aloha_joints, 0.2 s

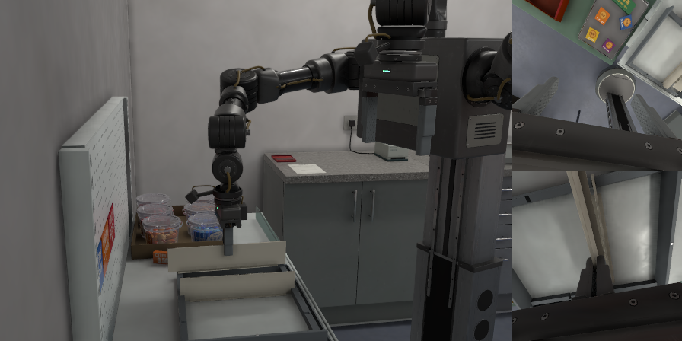R joints 84 8 -108 72 -71 0 -9, 565 -101 135, 0 -1 -100, -28 -96 1, 3. L joints -39 140 45 100 -76 35 139, 505 382 471, 0 0 -100, 0 -100 0, 110. Torso joints 924. Base. Camera 1077 1001 610, -46 -86 -22, -88 47 1
[-0.686, 2.447, 0.784, 1.741, -1.328, 0.605, 2.427, 1.00, 1.461, 0.141, -1.880, 1.257, -1.236, -0.005, -0.150, 0.03, 0.924, 0.000, 0.000, 0.000]

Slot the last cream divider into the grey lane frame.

[-0.684, 2.447, 0.785, 1.743, -1.328, 0.606, 2.428, 1.00, 1.444, -0.006, -1.891, 1.100, -1.227, 0.026, -0.141, 0.00, 0.924, 0.000, 0.000, 0.001]
